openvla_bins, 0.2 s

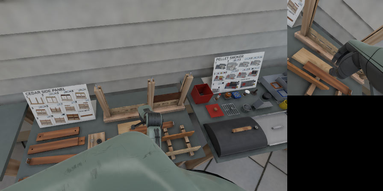R -4 158 896, -1 60 80, -23 -78 58, 22, tips 20 36 149, 27 77 150, 5 76 150, -16 77 145. Base. Head 63 54. Camera 1696, 0 -59 -81

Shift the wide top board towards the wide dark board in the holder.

100 152 124 128 129 128 49 128 128 128 128 128 128 128 128 128 128 128 128 128 128 128 128 128
